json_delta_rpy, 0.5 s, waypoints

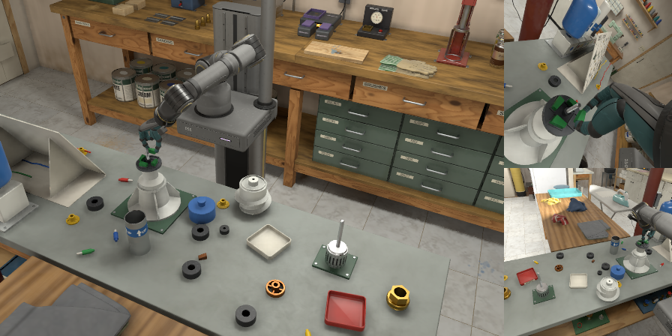R 480 25 217, 0 0 -100, 0 -100 0, 11, tips 13 22 104, 13 54 105, 6 38 52. Base. Camera 1407 796 1014, -73 -34 -60, -44 90 2

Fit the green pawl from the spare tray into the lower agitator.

{"arm": {"position": {"x": -1.4, "y": -1.4, "z": -13.8}, "rotation": {"roll": -0.1, "pitch": 0.0, "yaw": -0.5}, "grip": 0.00, "thumb": {"thumb_x": 1.0, "thumb_y": 9.7, "thumb_z": -2.5}, "index": {"index_x": 1.8, "index_y": -9.3, "index_z": -2.8}, "middle": {"middle_x": 0.0, "middle_y": 0.0, "middle_z": -0.1}}}
